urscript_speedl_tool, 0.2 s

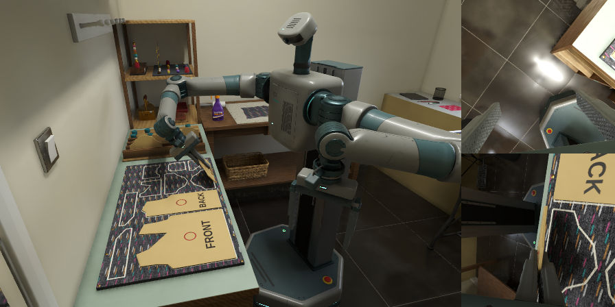R -113 606 1111, 60 79 13, -77 62 -16, 4. L 220 507 569, 0 100 0, -85 0 53, 128. Base. Camera 679, 0 44 90, 100 1 0

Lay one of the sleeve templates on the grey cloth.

speedl(in_tool([-0.005, 0.044, 0.054, 0.00, 0.00, 0.00]), a=5) # right
rq_move(255) # right
speedl(in_tool([0.000, 0.000, 0.000, 0.00, 0.00, 0.00]), a=5) # left
rq_move(0) # left
set_base([0.000, 0.000, 0.00])
